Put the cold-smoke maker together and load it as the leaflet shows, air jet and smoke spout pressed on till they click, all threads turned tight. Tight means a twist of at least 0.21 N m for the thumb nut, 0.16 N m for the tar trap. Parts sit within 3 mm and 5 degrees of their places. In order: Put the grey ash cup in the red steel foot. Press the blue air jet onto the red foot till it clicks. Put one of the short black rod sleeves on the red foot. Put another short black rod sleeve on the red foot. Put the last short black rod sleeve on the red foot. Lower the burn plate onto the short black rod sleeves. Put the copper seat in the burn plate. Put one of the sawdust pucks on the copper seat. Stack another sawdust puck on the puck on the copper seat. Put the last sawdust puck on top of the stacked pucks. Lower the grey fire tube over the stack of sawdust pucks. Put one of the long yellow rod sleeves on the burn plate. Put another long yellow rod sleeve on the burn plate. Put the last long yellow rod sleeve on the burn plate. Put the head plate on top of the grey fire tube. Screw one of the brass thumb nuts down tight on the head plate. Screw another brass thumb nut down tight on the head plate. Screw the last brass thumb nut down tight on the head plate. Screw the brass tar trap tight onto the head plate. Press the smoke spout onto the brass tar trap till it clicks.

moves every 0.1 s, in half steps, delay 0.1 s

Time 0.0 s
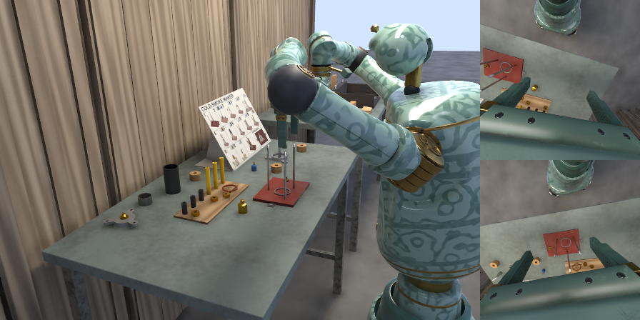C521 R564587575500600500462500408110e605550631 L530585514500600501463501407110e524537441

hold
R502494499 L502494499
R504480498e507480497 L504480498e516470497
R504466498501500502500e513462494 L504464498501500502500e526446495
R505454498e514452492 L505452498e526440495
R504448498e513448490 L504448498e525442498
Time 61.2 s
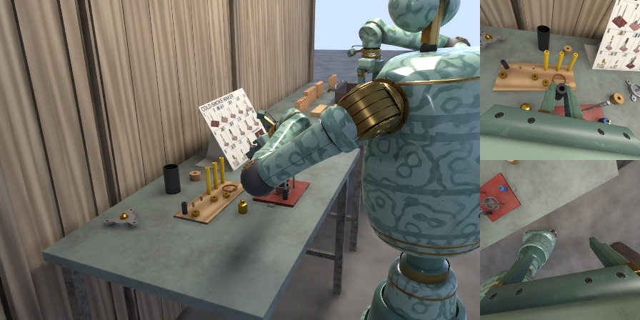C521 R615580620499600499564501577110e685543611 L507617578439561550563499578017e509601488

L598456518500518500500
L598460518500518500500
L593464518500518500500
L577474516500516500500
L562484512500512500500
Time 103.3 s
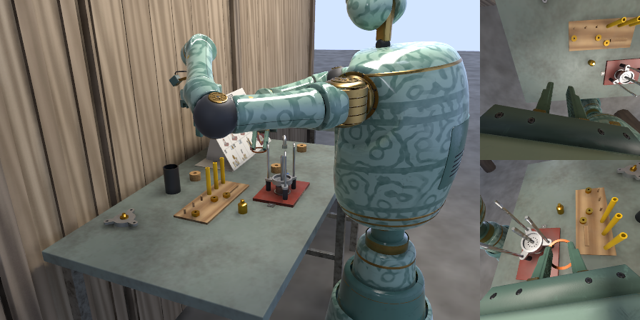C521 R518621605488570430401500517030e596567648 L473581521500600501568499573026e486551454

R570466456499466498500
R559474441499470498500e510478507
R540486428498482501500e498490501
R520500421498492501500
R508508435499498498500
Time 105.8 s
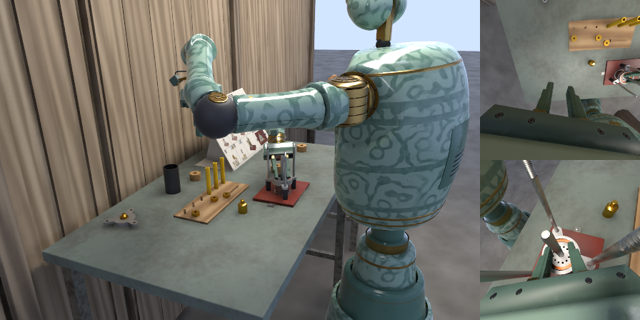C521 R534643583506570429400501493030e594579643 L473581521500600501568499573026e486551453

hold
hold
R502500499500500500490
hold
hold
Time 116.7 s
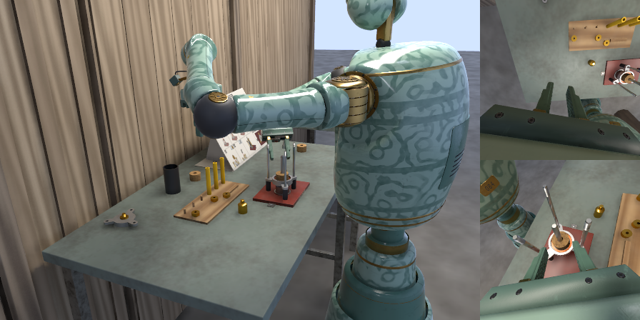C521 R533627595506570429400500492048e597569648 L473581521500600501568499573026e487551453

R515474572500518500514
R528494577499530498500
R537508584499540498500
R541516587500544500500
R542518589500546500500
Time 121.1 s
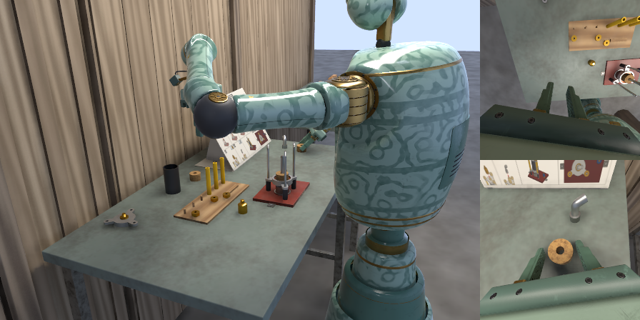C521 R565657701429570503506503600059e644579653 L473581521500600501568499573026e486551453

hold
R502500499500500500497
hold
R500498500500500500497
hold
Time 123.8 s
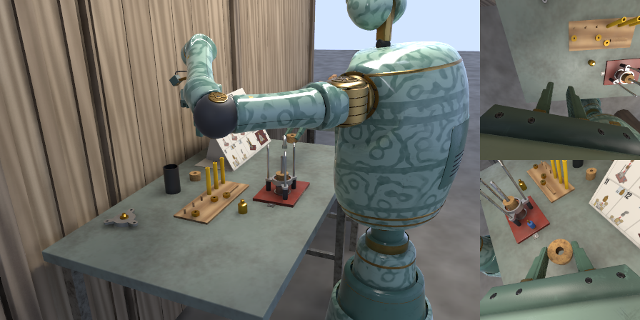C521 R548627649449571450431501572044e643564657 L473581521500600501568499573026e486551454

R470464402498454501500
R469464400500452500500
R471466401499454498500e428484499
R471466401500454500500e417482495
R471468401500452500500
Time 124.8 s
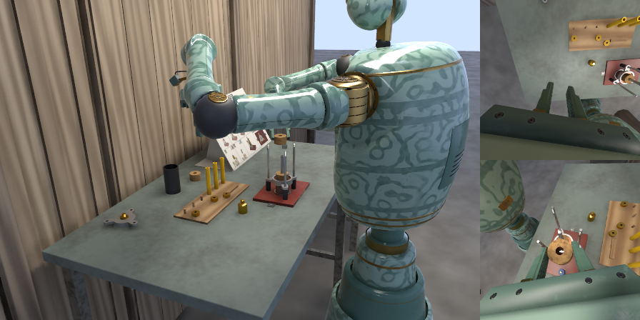C521 R533612597504570429400501495044e602559652 L473581521500600501568499573026e486551454

R501516493
R502506499
hold
hold
hold
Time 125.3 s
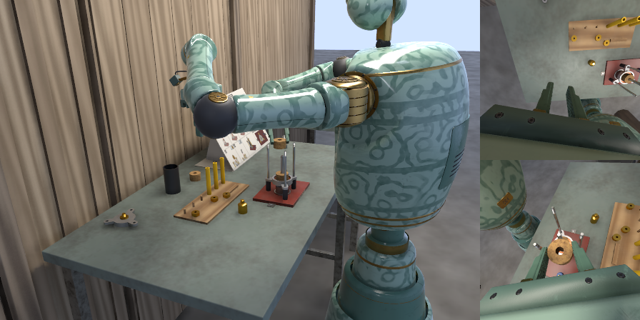C521 R533615596506570429400501492044e599561650 L473581521500600501568499573026e486551453

hold
hold
R503498501
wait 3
R502500484
R501502469
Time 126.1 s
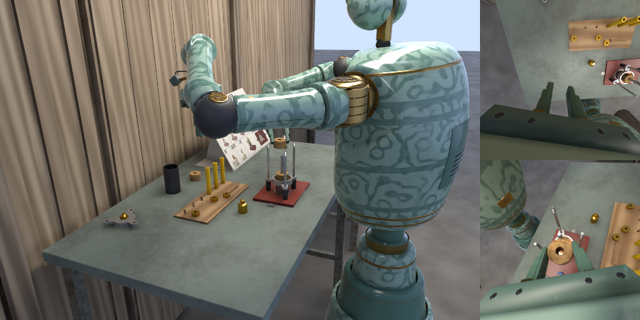C521 R533615596506570429400501493044e599561650 L473581521500600501568499573026e486551453

R504502459
R505502452
R506508458
R503512468
R501518482
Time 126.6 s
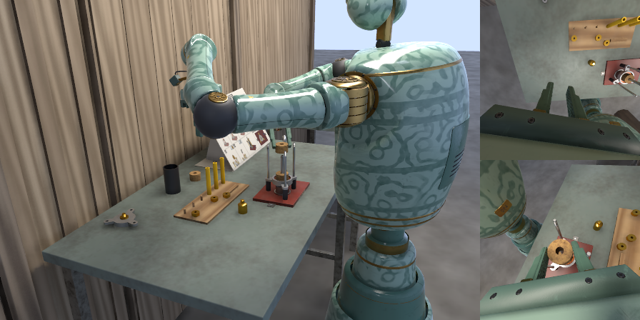C521 R534616585506570429400501492044e597562649 L473581521500600501568499573026e486551453

R501526493
R502542499
R501554502
R500556500e494524492
R502552499
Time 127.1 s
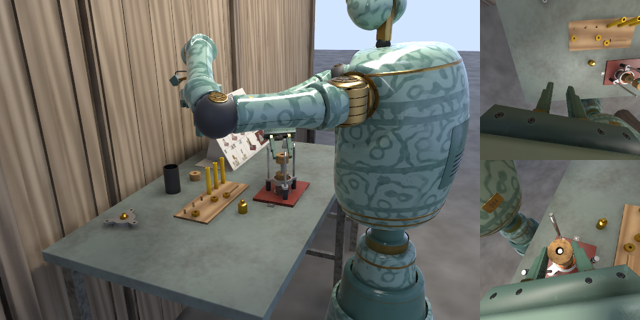C521 R534627583506570429400501492044e595569647 L473581521500600501568499573026e486551454

R502536499
R500520500
R500508500
hold
hold
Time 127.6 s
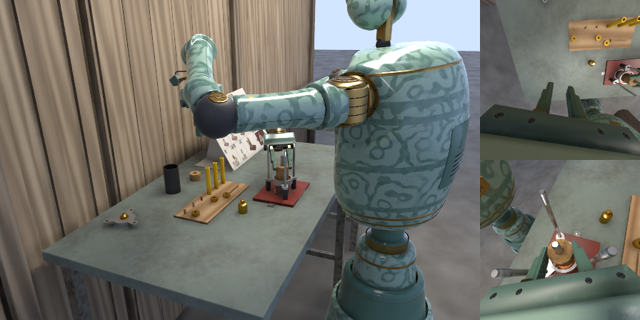C521 R534634583506570429400501492044e595572646 L473581521500600501568499573026e486551453

R500500500500500500504
hold
hold
hold
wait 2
R500486511 L489508505504490505536
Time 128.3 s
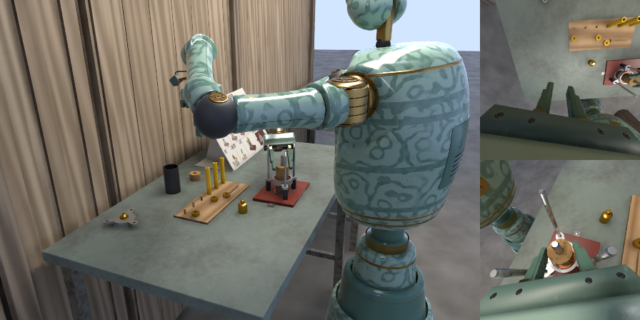C521 R534634583506570429400501492048e595572646 L473581521500600501568499573026e486551453

R499470522 L474518511509480509500
R499450538 L458532519513466518500
R497434554 L441544526516452526500
R497430567 L432552528516444532500
R498434569502504499500 L430554529514444536500
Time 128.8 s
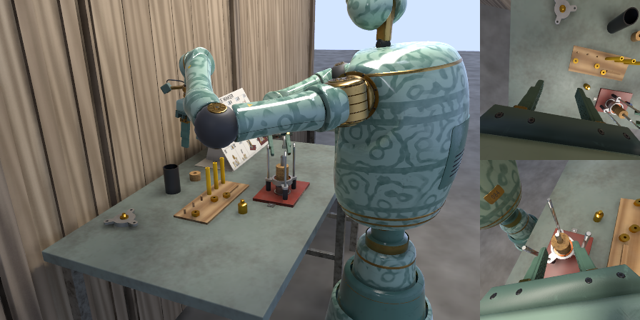C521 R533620595506570429400501493048e598564650 L460591526479597509537500593062e486558454

R505446557506516499500 L429556527510444537500
R516460546511530500500 L428560525506442539500
R526464543516544497500 L429564523502442539500
R531462550520556496500 L433564521499444538500
R534460553522562495500 L434566518495444537500
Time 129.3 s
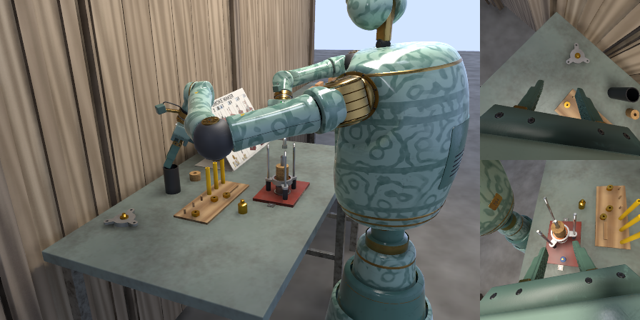C521 R537609608488577438402502520048e611556655 L442606532449586494488500599062e484566463

R538460551522562490500e583450509 L439564516492446536500
R538460551520562487500 L455548511492460527500
R539460553518562486500 L470530507493474518500
R542462551517562484500 L487514501495486509500
R542462551513562481500
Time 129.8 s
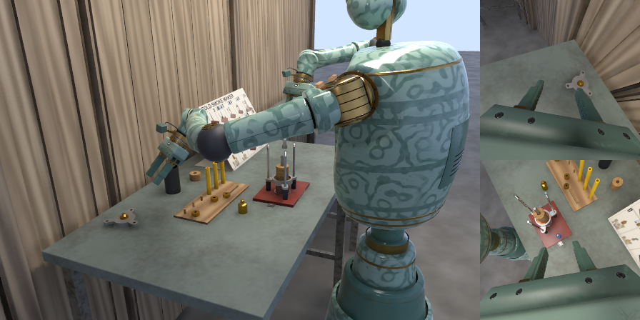C521 R548598625468591472435500576048e636543657 L429620536438571466452499587062e484576485

R544464550513562479500
R545468548510562478500
R546470550507564477500 L500500500
R547472547505562476500
R549472546502562475500
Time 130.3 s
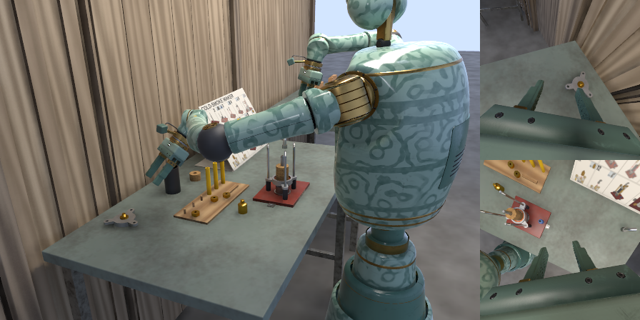C521 R559590638476597496484500599048e643538656 L429620536438571466451499587062e484576485

R548472544498562475500
R549472542496560476500
R546474539494556476500e504478494
R534478528495544483500
R521484517497528488500
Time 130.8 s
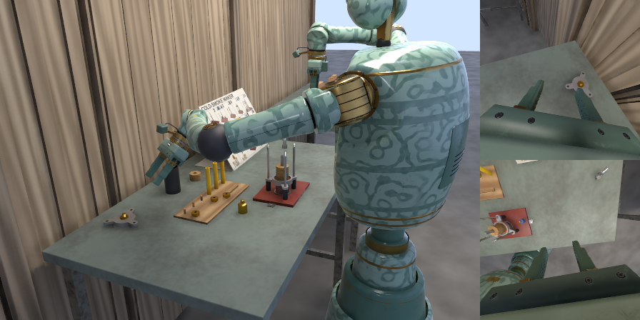C521 R572582650497600501542501591048e646533654 L429620536438571466452499587062e484576485

R510494509497514493500
R503498501
hold
hold
B500500499
R502500499 B502497492
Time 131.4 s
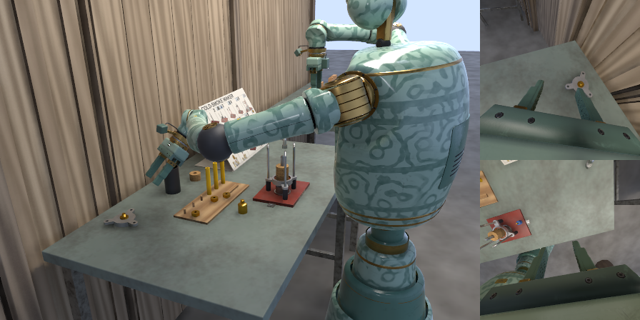C521 R573581651501600499547500588048e645532654 L429620536438571466452499587062e484576485

B504491478
B507485462
B509480448
B510476439
B511473434
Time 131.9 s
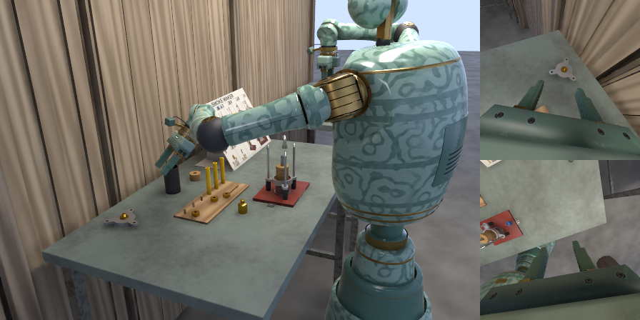C521 R593581662501600499559500581048e668532656 L434620567434571475464499593062e482576514

L502496499501500502500 B511473433
B511475435
B510478443
B508482455
B505487468
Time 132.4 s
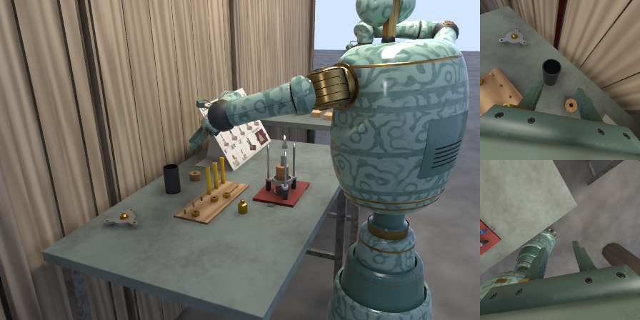C521 R631581676500600499576501565048e701532652 L454620621430570491487499599062e487576556

B503493483
L498500496
hold
hold
hold
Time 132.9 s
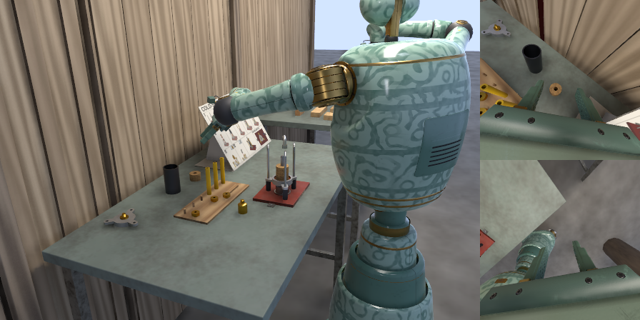C521 R638581677500600499579500562048e705532651 L459620630429571494491499600062e489576561

hold
hold
hold
L499514498
L502532499
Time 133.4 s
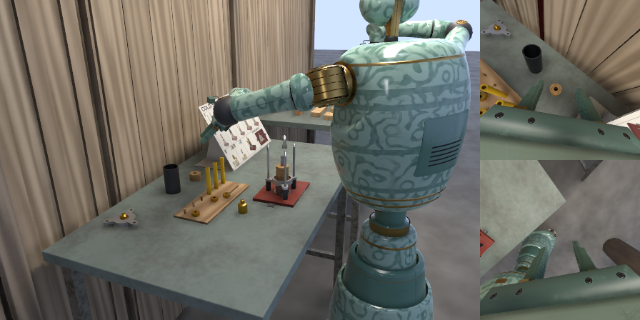C521 R638581677500600499579500562048e705532651 L459620630429571495491499600062e489576561

L502556499
L502578499
L502590499
L502584499
L502564499
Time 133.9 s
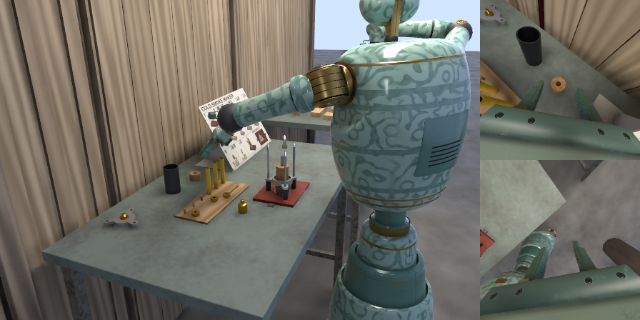C521 R638581677500600499579500562048e705532651 L459637630429570494491499600062e492583563

L502540499
L501518497
hold
hold
L489508500
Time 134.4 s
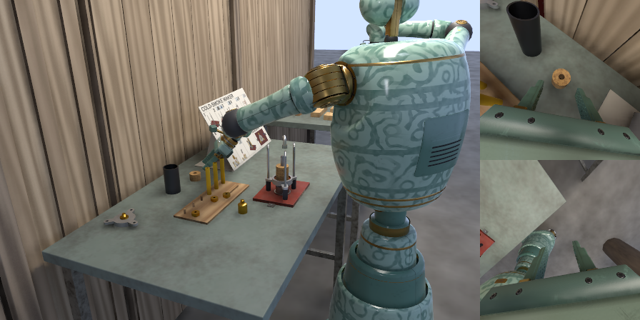C521 R638581677500600499579500562048e705532651 L459647630429570494491499600062e495587564

L476520500
L466528498
L460532498
L464528498
L477520497
